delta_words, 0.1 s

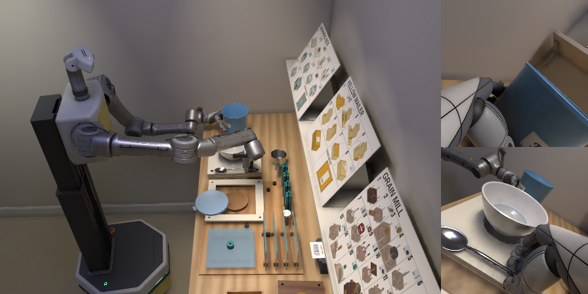R 42 1385 1537, -12 99 1, 1 -1 100, 18, tips 16 34 135, 25 68 135, 6 67 134, -11 69 132. L -15 1369 1894, 77 23 -60, -62 0 -79, 104, tips 8 13 130, 25 -123 128, 7 -122 130, -11 -119 129. Base. Camera 1432, -4 63 78, 100 6 0

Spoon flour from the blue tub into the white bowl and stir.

R down 2 near 1 tipaway 0 open 1t500500500i500500500m500501502r500500500 L right 0 tipaway 0t493474501i500520505m500514503r501510503 B500500500
